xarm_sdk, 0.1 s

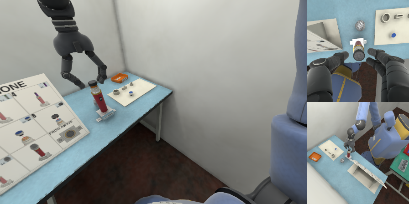R 573 175 981, 0 0 -100, 53 -85 0, 52, tips 0 -38 176, 15 37 178, -15 36 178. Base. Camera 138 -17 1195, 75 -14 -65, -18 -98 0
arm.set_servo_cartesian([572.5, 175.2, 980.7, 179.8, 0.0, 32.2])
arm.set_gripper_position(291)
arm.move_thumb(0.0, -38.0, 176.4)
arm.move_index(15.2, 36.9, 178.4)
arm.move_middle(-15.2, 36.3, 178.2)
base.move(0.0, 0.0, 0.0)

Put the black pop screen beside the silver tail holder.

arm.set_servo_cartesian([572.7, 174.8, 980.7, 179.8, 0.0, 32.4])
arm.set_gripper_position(241)
arm.move_thumb(0.0, -33.1, 176.4)
arm.move_index(15.2, 31.0, 178.4)
arm.move_middle(-15.2, 31.4, 178.1)
base.move(0.1, 0.3, 0.0)
